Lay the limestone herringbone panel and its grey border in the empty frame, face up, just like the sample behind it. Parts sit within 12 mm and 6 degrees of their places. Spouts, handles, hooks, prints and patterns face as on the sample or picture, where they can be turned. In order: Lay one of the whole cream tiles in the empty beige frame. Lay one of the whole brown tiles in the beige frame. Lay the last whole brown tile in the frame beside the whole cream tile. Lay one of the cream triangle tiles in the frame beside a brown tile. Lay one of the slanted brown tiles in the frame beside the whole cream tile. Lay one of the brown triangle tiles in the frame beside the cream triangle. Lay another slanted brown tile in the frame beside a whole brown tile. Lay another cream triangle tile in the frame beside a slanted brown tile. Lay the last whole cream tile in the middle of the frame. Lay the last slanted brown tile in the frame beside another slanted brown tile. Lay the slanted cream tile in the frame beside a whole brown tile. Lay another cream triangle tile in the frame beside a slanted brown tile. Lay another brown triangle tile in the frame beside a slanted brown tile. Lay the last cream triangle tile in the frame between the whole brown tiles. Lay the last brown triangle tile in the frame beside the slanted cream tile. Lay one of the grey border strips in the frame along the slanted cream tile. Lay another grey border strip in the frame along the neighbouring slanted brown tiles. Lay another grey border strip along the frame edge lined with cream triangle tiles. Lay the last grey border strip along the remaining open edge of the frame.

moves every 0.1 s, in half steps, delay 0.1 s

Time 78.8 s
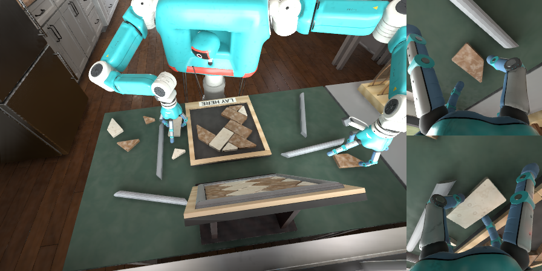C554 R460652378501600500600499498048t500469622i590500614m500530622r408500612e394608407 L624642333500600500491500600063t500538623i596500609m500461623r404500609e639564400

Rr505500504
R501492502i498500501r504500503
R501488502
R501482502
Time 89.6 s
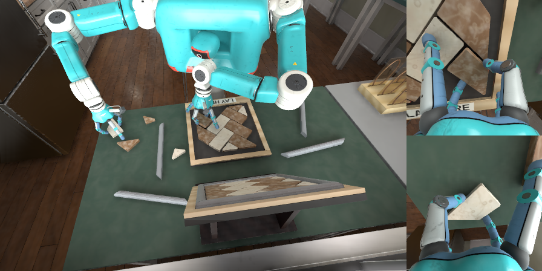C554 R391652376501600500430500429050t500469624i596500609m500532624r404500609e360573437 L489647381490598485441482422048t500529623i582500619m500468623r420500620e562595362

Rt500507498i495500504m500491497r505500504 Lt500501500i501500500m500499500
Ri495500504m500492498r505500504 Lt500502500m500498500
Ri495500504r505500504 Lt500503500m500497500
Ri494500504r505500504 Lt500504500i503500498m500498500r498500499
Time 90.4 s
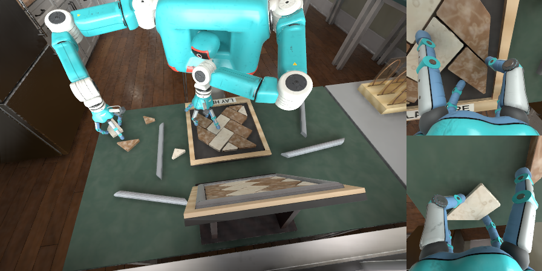C554 R391652376501600500430500429048t500470623i584500617m500531623r416500618e360573437 L489647380490598485441482422056t500534624i588500616m500465623r412500615e562596362

R501494502 L501496502i509500492r493500495
R501486502 L501488502
R500474500r502500501 L501478502
R501468502 L504470500500502500500
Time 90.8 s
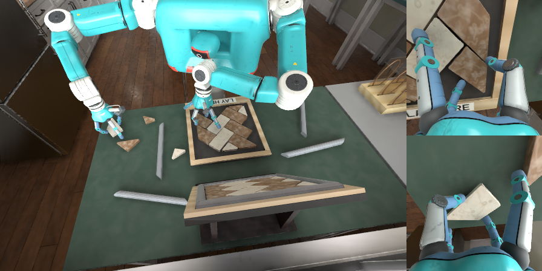C554 R391651376501600500430500429048t500470623i580500620m500531623r419500619e360573437 L489646381490598485441482422055t500534624i591500613m500466623r405500610e562595362

R501466502 L509468495500508500500t500496500i504500496m500504500r499500499
R505466502500502500500 L520472490502520499500t500496499i503500497m500505499r500500501
R513470503500506500500 L535476484504534498500t500496500i504500497m500503500r499500499
R530476505502512499500 L552478475503550496500t500496499i503500497m500505499r501500500
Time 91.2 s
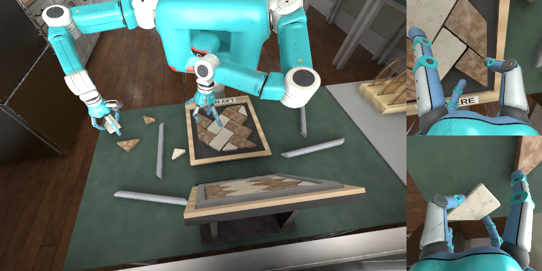C554 R391645376501600500429500429048t500470623i580500620m500531623r420500620e360570438 L491641379489598486435483426050t500532623i592500612m500468623r404500609e564591361

R552480509502518499500 L565480469503562496500t500499500i504500496m500500501r500500499
R581484512503528496500 L573484462503570494500m500500501
R603484516503538496500e516500460 L576486460503576492500m500499500r498500498
R620482519503544496500 L576488460501576493500i503500497r498500498
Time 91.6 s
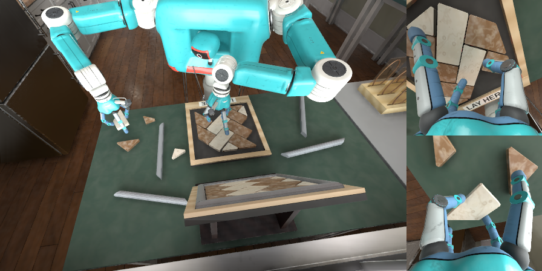C554 R405641378503600501418503443048t500470623i580500620m500531623r420500620e361569435 L507637372489599495406488468046t500529623i593500612m500470624r407500611e581585360

R629480519502548495500 L576490463502576495500
R632480520503550492500 L577496462501578493500r498500498
R631484522503550492500 L576502460499578494500r498500498
R631490522502550495500 L575506461497576495500i505500495r498500498
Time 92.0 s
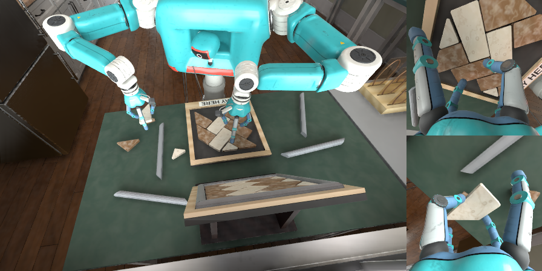C554 R433638382508600502403508475048t500470623i580500620m500531623r420500620e367571422 L524636363493600502403493524046t500530623i592500612m500470623r408500613e598579364

R632494520500550496500 L576508463496576493500e550482523
R632500520499550494500 L574510464495574494500e549478524
R633508521498550492500 L568508467495570496500i503500497e544482524
R631512522498550492500 L556504473496558497500i503500497e533490521
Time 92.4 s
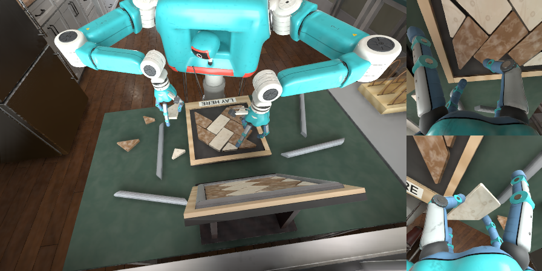C554 R459637386511599499401511507048t500470623i580500620m500531623r420500620e383577405 L538638356498600502426497567046t500530623i593500611m500470623r410500614e610575369

R630512521499550494500 L542500481496544497500
R623510520499546494500 L526498489496526497500
R613508518497542495500 L512498494499512498500
R590504517497534495500
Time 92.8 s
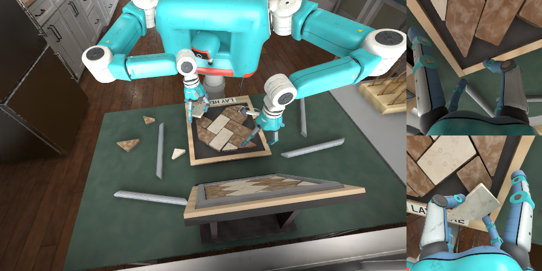C554 R490641391515599493412516545048t500470623i580500620m500531623r420500620e406585392 L548639351500600500453501588046t500530623i593500612m500470623r410500614e616573373

R563500513498524496500 L501496502
R538498508499514498500 L499496503
R518496504499508498500
hold
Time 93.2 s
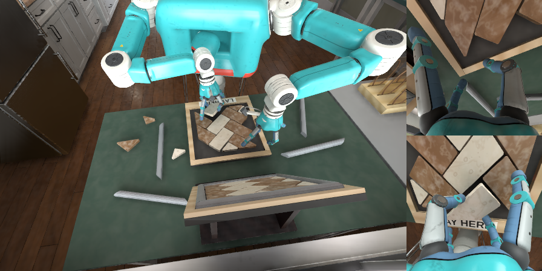C554 R502642394515598490421518558048t500470623i580500620m500531623r420500620e422589389 L548639351501600500454500589046t500530623i593500612m500470623r410500614e616573373

hold
hold
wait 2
R500502500
R500508500498498501500
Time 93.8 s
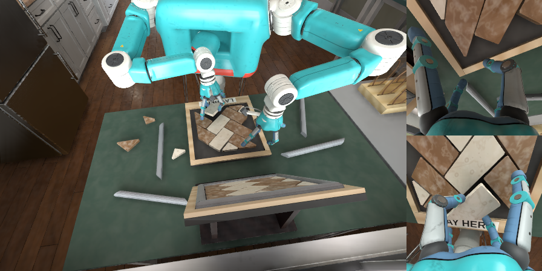C554 R502641394516598490421519559048t500470623i580500620m500531623r420500620e422589389 L548639351501600500453500589046t500530623i593500612m500470623r410500614e616573373

R499510503
R499510503
R501510502
R501508502
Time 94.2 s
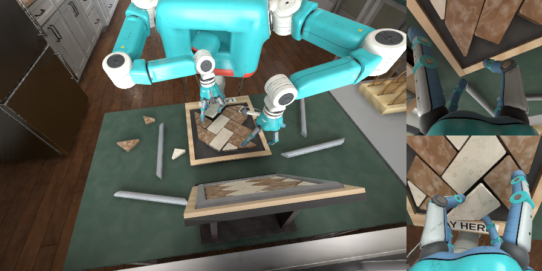C554 R502644393516598489421519558048t500470623i580500620m500531623r420500620e422590389 L548639351501600500453500589046t500530623i593500612m500470623r410500614e616573373

R500506500
R500504500
R500504500
R500504500t500504499m500493498
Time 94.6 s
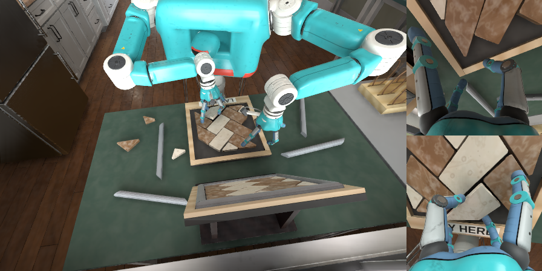C554 R502646393516598489421519558048t500470623i580500620m500531623r420500620e422591389 L548639351501600500453500589046t500530623i593500612m500470623r410500614e616573373

Rt500501500m500498500
R501498502t500499500m500501500
Rt500498500m500502500
Rt500498500m500502500
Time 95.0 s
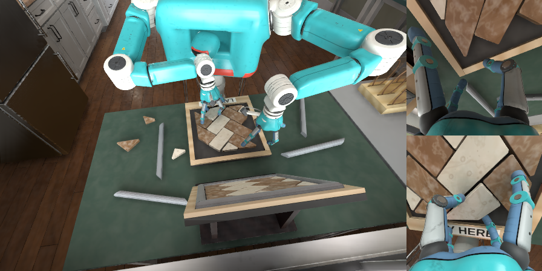C554 R502647393516598489421519558050t500469623i580500620m500532623r420500620e422592389 L548639351501600500453500589046t500530623i593500612m500470623r410500614e616573373

Rt500497500i505500497r495500497
Ri510500494r490500494
Ri511500493r489500493
Ri511500492r490500493
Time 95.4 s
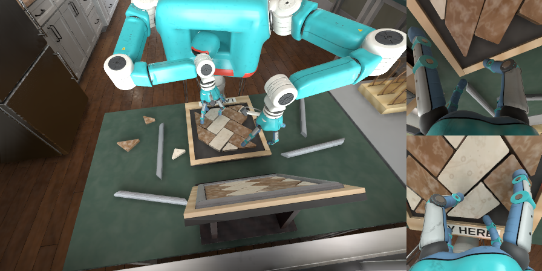C554 R502647393516598489421519558054t500466623i584500618m500534623r417500618e422592389 L548639351501600500453500589046t500530623i593500612m500470623r410500614e616573373

Ri508500494r492500494
R500496500r494500495
R501490502i503500497
R501484502r498500498
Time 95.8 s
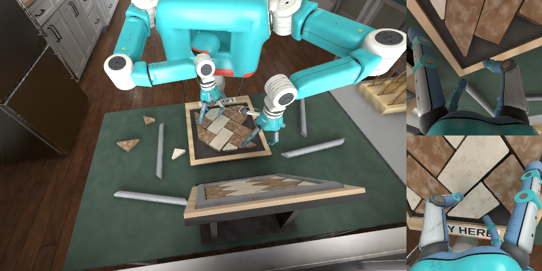C554 R502647393516598489421519558054t500466623i595500610m500534623r406500610e422592389 L548639351501600500453500589046t500530623i593500612m500470623r410500614e616573373

R496480500i501500499
R487480497501504502500t500496500m500504500
R469480491501508502500
R446480483503512501500t500497500
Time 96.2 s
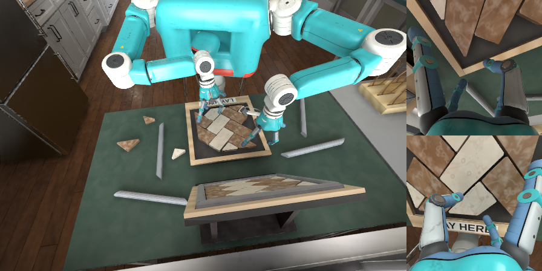C554 R501644393515598489421518559056t500465623i596500608m500534623r404500609e421590389 L548639351501600500453500589046t500530623i593500612m500470623r410500614e616573373

R416480473504518503500 L492498502
R395478467503524505500 L479498499
R384478463505528504500 L451496496
R380480463505528504500 L419492495
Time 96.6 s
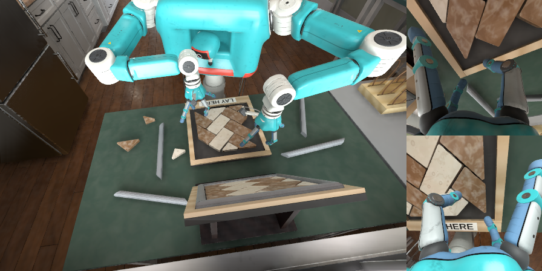C554 R484640387512599489430516569061t500463623i596500608m500537623r404500608e406586393 L546639351501600500453500588046t500530623i593500612m500470623r410500614e614574372

R379484461505528506500e409468550 L389488494
R378486460505528506500 L372486492
R378494460506528503500 L365488491498500501500
R379504461506528503500 L363492492
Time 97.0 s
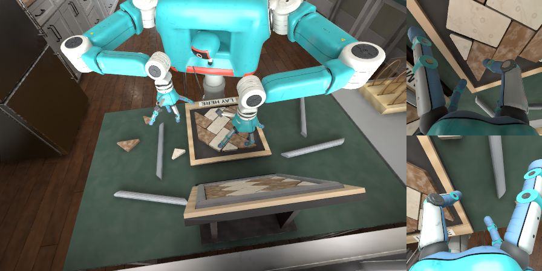C554 R458636377506599491446510583062t500463623i596500608m500537623r404500608e385580403 L524637349501600500453500589046t500530623i593500612m500470623r410500614e594576362

R379510461506528503500 L363500492
R379514461506528503500 L365510491
R383514461505528504500 L365516491
R391510464504526503500 L368518492
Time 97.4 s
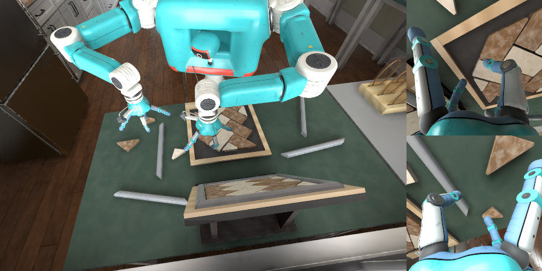C554 R431639368502600496465505593062t500463623i596500608m500537623r404500608e373578415 L494638346501600500453500588046t500530623i593500612m500470623r410500614e564579359

R411506472505520502500 L384516493
R434502480503516501500 L406510492
R460498489501510502500 L439504495
R482496496 L470500500496500502500
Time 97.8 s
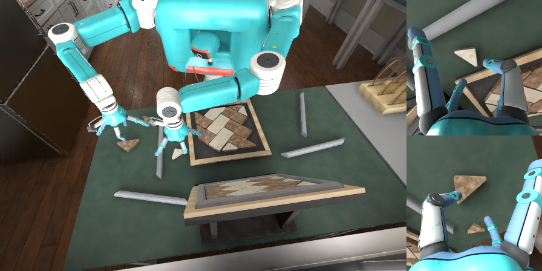C554 R411641361501600499480501598062t500463623i596500608m500537623r404500608e369577421 L468641344501600500453500589046t500530623i593500612m500470623r410500614e536581366

L490498498
R500496500
hold
R501498502
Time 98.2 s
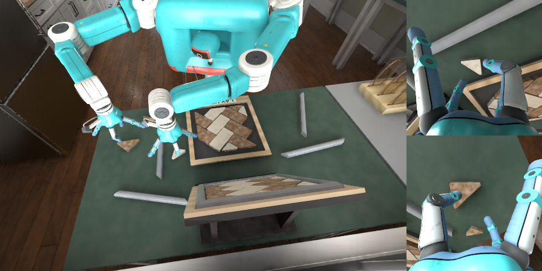C554 R408641361500600499482501598062t500463623i596500608m500537623r404500608e368577421 L464642343500600499453501589046t500530623i593500612m500470623r410500614e532581369

hold
hold
hold
L503508501502502499500
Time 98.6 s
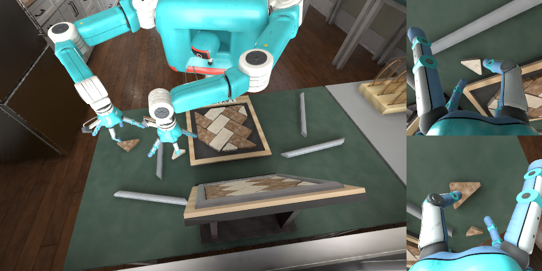C554 R408641361500600499482501598062t500463623i596500608m500537623r404500608e368577421 L464642343500600499454501589046t500530623i593500612m500470623r410500614e532581369

L504520503
L504530503
L503534501500502500500
L501530502
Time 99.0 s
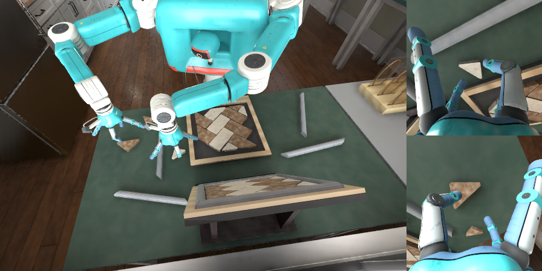C554 R408641361500600499482501598062t500463623i596500608m500537623r404500608e368577421 L465647343501600500454501589046t500530623i593500612m500470623r410500614e531583369

L501520502t500496500m500504500r494500495
L500508500t500488500m500511500
Lm500511500
hold
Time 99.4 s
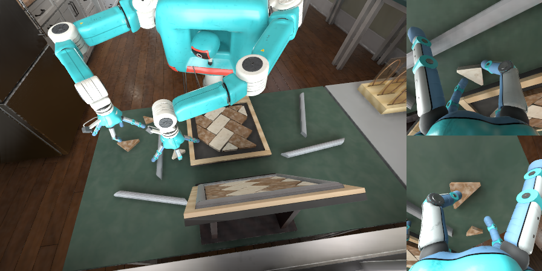C554 R408641361500600499482501598062t500463623i596500608m500537623r404500608e368577421 L465651343501600500455501589039t500526623i593500612m500473623r407500612e531586370

Lt500498498i503500498m500505497r499500499
L501498502t500497497i500500499m500507496r503500502
L501496502t500493497i498500501m500510496r504500504
L501486502i496500503m500509498r504500504
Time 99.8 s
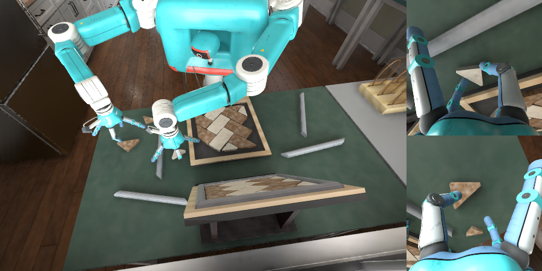C554 R408641361500600499482501598062t500463623i596500608m500537623r404500608e368577421 L465652343501600500455501589031t500522623i593500611m500478623r407500611e531586370

L501476502i495500504r503500502
L501470502
L501466502t500494498i494500504m500510496
L507468501501496502500
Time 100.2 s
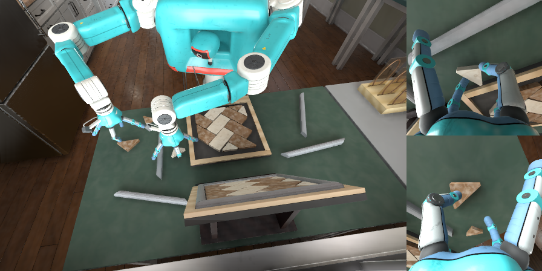C554 R408641361500600499482501598062t500463623i596500608m500537623r404500608e368577421 L465647343501600500455501589030t500521623i588500615m500477624r413500616e531584369

L518470504503492501500
L545474508504482503500i497500502r497500498
L574476512505470504500
L602480515507458505500
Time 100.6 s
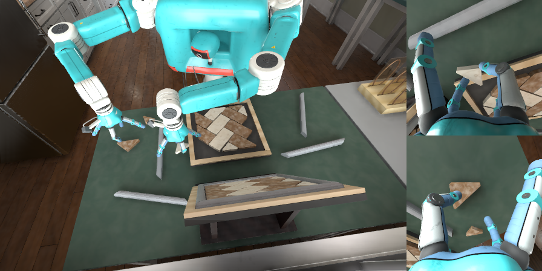C554 R408641361500600499482501598062t500463623i596500608m500537623r404500608e368577421 L471641344499600501446498584030t500521624i584500617m500478623r414500617e539581365

L617480518508452507500
L624482522507450510500
L626486522507448510500
L626494522507448510500
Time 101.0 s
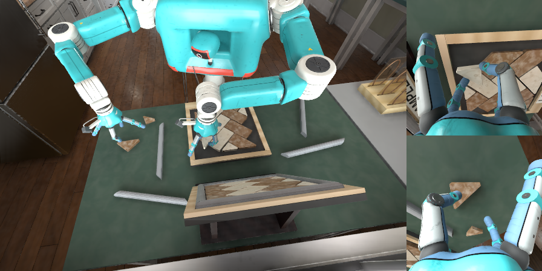C554 R408641361500600499482501598062t500463623i596500608m500537623r404500608e368577421 L497638348491600504420490559030t500521624i583500618m500478623r412500615e569581359

L624504522506450511500
L624510522503450510500
L621512521503450510500
L607510519502456508500
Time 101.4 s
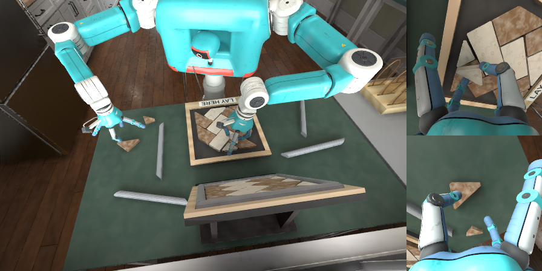C554 R408641361500600499482501598062t500463623i596500608m500537623r404500608e368577421 L524640353481598502405482524030t500521624i583500618m500478623r412500615e601582365

L587506516501464506500
L555500510500476504500
L527498504499488503500
L510498502
